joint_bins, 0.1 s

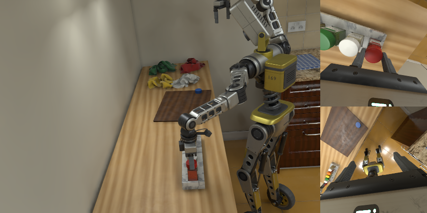R joints 155 10 -124 55 151 -115 39, 391 -104 518, 0 0 -100, 0 -100 0, 110. L joints 83 126 -94 48 -80 85 148, -67 762 120, 0 1 -100, -72 69 0, 46. Torso joints 473. Base. Camera -858 1551 974, 69 -57 -45, -68 -72 -13

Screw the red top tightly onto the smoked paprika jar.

128 128 128 128 128 128 128 255 128 129 128 129 128 128 86 83 128 128 128 128
